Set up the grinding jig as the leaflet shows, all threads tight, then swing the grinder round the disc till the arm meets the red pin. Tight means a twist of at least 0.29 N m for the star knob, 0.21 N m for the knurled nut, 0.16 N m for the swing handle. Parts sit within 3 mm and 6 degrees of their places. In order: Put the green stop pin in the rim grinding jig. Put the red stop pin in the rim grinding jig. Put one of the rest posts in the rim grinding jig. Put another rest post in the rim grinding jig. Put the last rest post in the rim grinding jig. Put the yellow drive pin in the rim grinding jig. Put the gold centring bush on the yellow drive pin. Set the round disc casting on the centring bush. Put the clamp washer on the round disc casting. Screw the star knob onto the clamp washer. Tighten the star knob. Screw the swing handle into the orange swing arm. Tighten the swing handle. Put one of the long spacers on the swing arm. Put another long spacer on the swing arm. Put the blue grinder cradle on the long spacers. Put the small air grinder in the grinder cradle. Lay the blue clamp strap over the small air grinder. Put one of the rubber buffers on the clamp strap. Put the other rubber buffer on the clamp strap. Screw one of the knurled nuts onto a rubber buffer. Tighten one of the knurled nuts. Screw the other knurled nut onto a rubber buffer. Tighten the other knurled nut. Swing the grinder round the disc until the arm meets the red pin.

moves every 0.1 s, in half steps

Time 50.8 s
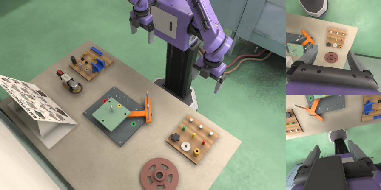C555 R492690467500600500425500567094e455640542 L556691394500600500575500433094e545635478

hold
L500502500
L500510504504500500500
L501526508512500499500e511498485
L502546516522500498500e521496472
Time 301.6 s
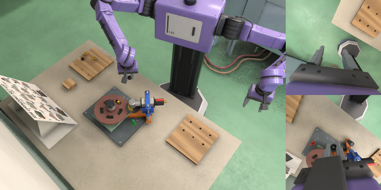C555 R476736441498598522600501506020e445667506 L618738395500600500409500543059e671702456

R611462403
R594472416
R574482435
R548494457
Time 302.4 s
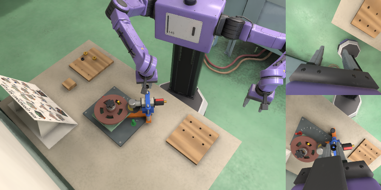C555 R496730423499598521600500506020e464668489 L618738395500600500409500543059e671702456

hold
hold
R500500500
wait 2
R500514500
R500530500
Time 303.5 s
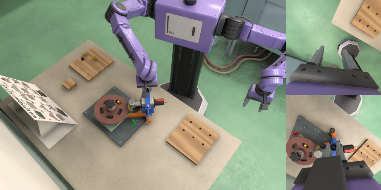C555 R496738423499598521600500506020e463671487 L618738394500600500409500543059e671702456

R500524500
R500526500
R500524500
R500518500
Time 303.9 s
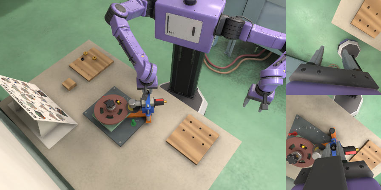C555 R496742423499598521600500506021e462674487 L618738395500600500409500543059e671702456

R500510500
hold
hold
R500502500500500500513
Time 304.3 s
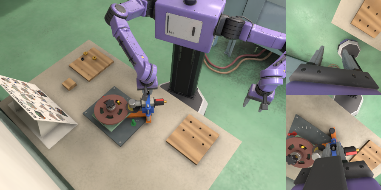C555 R496743423499598521600500506021e462674487 L618738395500600500409500543059e671702456

hold
hold
hold
R498494502
R498476502
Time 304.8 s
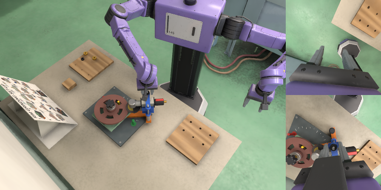C555 R496743423499598521600500506034e462674487 L618738395500600500409500543059e671702456

R491456507
R465446532
R432450563
R400470592
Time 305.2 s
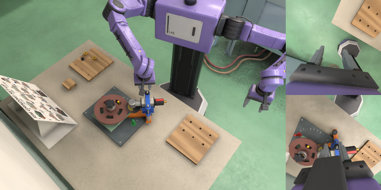C555 R493737426499598521600500506034e458669492 L618738394500600500409500543059e671702456

R382492608
R375512615
R373524615
R375530615
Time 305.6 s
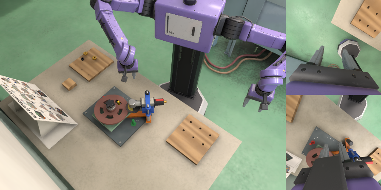C555 R471736446499598520600500505034e441668511 L617738395500600500409500543059e671702456

R377534615
R377538615
R377542615
R376546613
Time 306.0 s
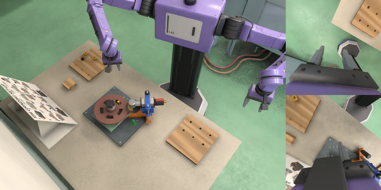C555 R451742465499598520600500505034e431673534 L618738395500600500409500543059e671702456

R376548613
R378550612
R378550612
R380554612
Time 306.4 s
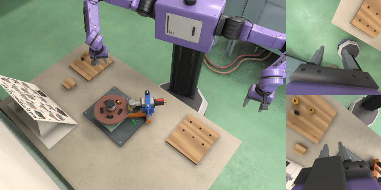C555 R430750483499598520600499505034e427684556 L618738395500600500409500543059e671702456

R380556610
R382560608e519654591
R384562608e531638575
R382566612
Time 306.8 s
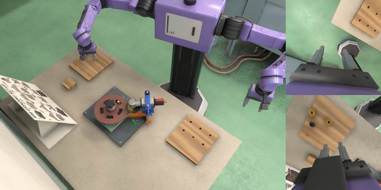C555 R413758499500598519600499506034e429708572 L618737395500600500409500543059e671702456

R386564610
R404558592
R425550572
R450538545
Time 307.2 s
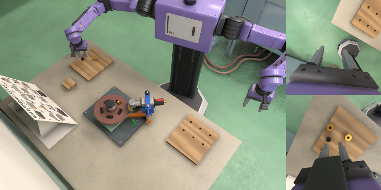C555 R395768516500598520600499505034e435718579 L618737395500600500409500543059e671702456

R472526525
R487514511
hold
hold
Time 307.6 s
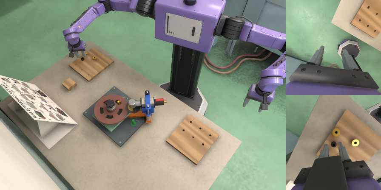C555 R390773520499598521600500506034e435719580 L618738395500600500409500543059e671702456

hold
hold
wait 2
R500514500
R500528500
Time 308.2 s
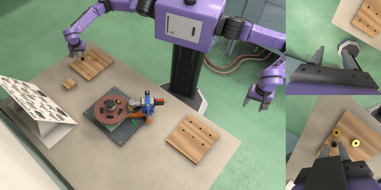C555 R390773520499598521600500506034e435719580 L618738395500600500409500543059e671702456

R500540500
R500538500
R500528500
hold
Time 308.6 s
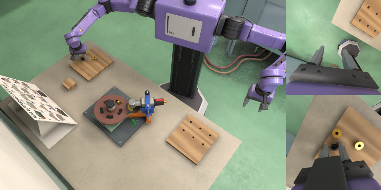C555 R390780520499598521600500506034e435720580 L618738395500600500409500543059e671702456

hold
hold
R502500500500500500497
hold
R500500500500500500497
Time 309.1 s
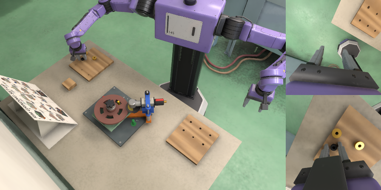C555 R390780520499598521600500506031e435720580 L618738395500600500409500543059e671702456

hold
R500498500500500500497
hold
R500500500500500500497
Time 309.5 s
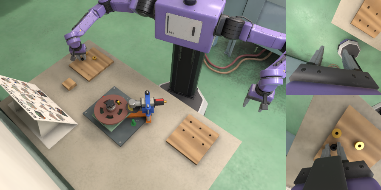C555 R390780520499598521600500506025e435720580 L618738395500600500409500543059e671702456

hold
R500500500500500500497
hold
hold
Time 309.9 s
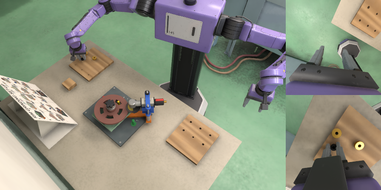C555 R390780520499598521600500506021e435720580 L618738395500600500409500543059e671702456

hold
R500498500
R505486493500500500497
R515472485
R536456460
R560450436
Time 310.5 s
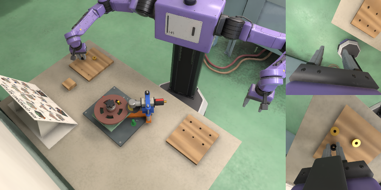C555 R391777519499598521600500506020e435719579 L618738395500600500409500543059e671702456

R582442410
R596440394
R603440385
R607442385e467350409
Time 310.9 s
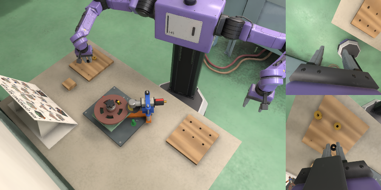C555 R407766501498598521600501506020e429706571 L618738395500600500409500543059e671702456

R609444385e480356393
R613446380e493386382
R615446376e502408377
R615448376e510430374
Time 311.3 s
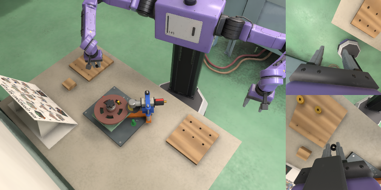C555 R425757482498598522600501506020e426684551 L618737395500600500410500543059e671702456

R615450378e520442373
R615450378
R615452378
R615452376
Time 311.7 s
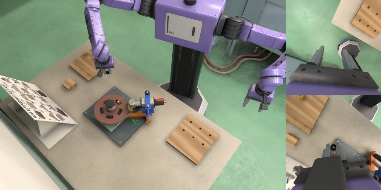C555 R444748461498598522600501506020e431674530 L618738395500600500409500543059e671702456

R615452376
R615452376
R615454376
R615454376
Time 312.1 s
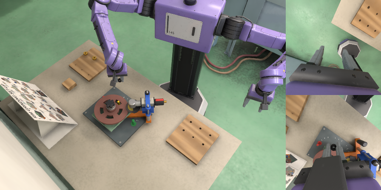C555 R463740441498598522600501506020e442670508 L618738395500600500409500543059e671702456

R615456376
R615458376
R613462377
R609466381
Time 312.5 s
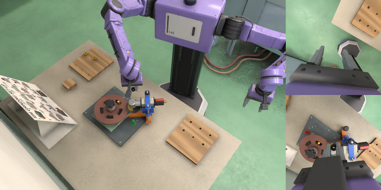C555 R479734423498598522600500506020e461671489 L618738395500600500409500543059e671702456

R594476396
R574484418
R549494447
R529502469
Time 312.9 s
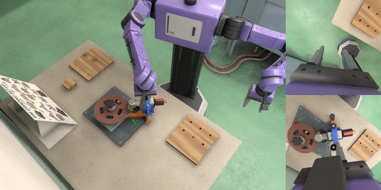C555 R495730405499598522600500506020e483679476 L618738394500600500409500543059e671702456

hold
hold
hold
hold
hold
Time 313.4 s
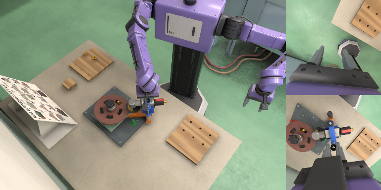C555 R497731404499598521600500506020e487681475 L618738395500600500409500543059e671702456

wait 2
R500512496498500500500
R499526494
R500538496498500500500
R500540498
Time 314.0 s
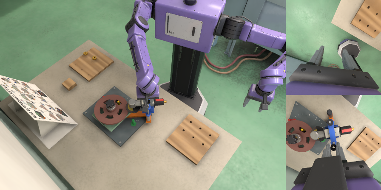C555 R497734403499598520600500506020e486682475 L618738395500600500409500543059e671702456

R500532498
R500524498
R500522500498500500500
R500526500
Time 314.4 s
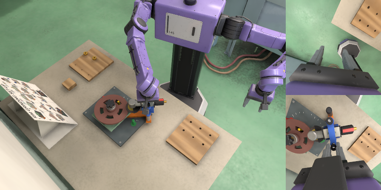C555 R497738402499598520600500505020e485684475 L618738395500600500409500543059e671702456

R500528502
R500522500500500498497
R500514500
hold
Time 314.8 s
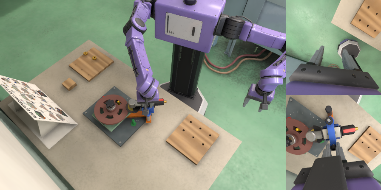C555 R497741403499598519600500505019e483685475 L618737395500600500409500543059e671702456

hold
hold
R500510500502500500507
hold
hold
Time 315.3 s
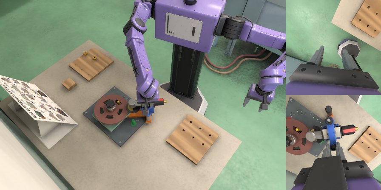C555 R497741403499598519600500505020e484685475 L618738395500600500409500543059e671702456

hold
R500490500
R500468500
R500448500500500500507
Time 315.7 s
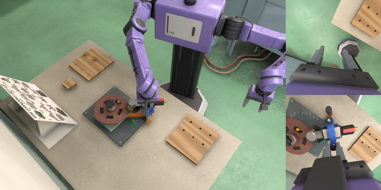C555 R497740403499598520600500505020e484685475 L618738394500600500409500543059e671702456

R500434504500500500500
R501450508502500500500
R501466506
hold
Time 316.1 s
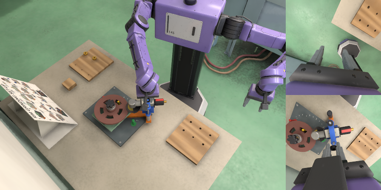C555 R497731403499598520600500505020e486681475 L618737395500600500409500543059e671702456

R498494500
hold
hold
hold
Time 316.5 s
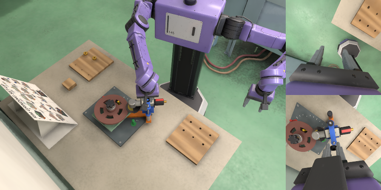C555 R497730403499598520600500505020e486681475 L618738395500600500409500543059e671702456

R500500500
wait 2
R498506500488500501500
R498508498472500501500
R498510498452500499500
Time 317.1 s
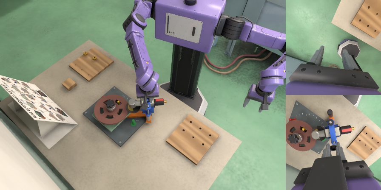C555 R497731403498598518600501505020e481678477 L618738394500600500409500543059e671702456

R500508496439500496500
R502506498433500492500
R502506496431498493500
R504512498433498494500
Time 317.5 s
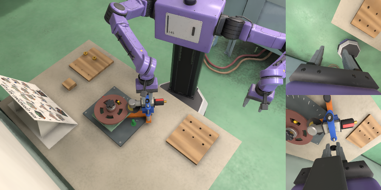C555 R496733402500598479600501505020e459673489 L618738395500600500409500543059e671702456

R504518498439498496500
R504532500459500496500
R502542500480500496500
R502540500
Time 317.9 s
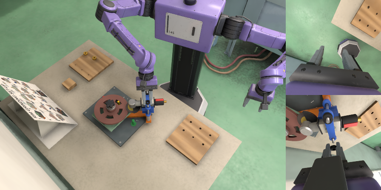C555 R497737402502588453600500505020e449675496 L618737395500600500409500543059e671702456

R502530500
R500524500
R500526502
R498526502
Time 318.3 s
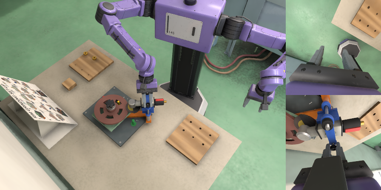C555 R497742402503588453600500505020e448677496 L618738395500600500409500543059e671702456

R498520500
hold
hold
hold
R498494500
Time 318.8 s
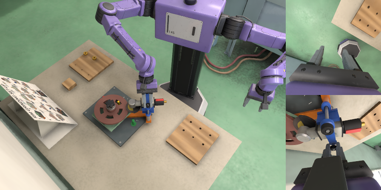C555 R497743402503587452600500505020e448678496 L618738395500600500409500543059e671702456

R498470500
R500446500506500501500
R500428502512500501500
R498444502532500503500
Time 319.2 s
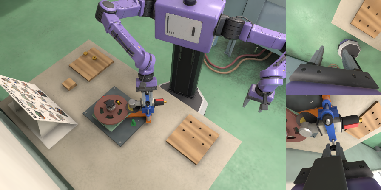C555 R497736402502589454600500505020e449674496 L618738394500600500409500543059e671702456

R500468504553500503500
R500490502567500506500
R502496502571500505500
R502494504571500505500
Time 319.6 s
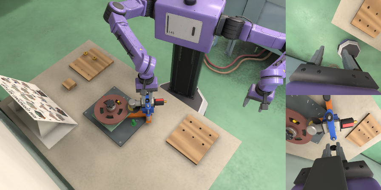C555 R496732402500599487600501505020e463672487 L618738394500600500409500543059e671702456

R501490506565500504500
R503490506548500501500
R502490504530500501500
R502494502
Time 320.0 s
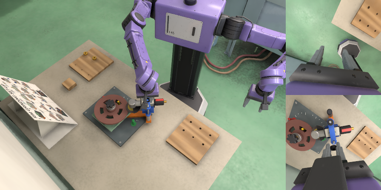C555 R497731403499598518600500505020e484679476 L618738394500600500409500543059e671702456

R500498502506500501500
R498500502
hold
hold
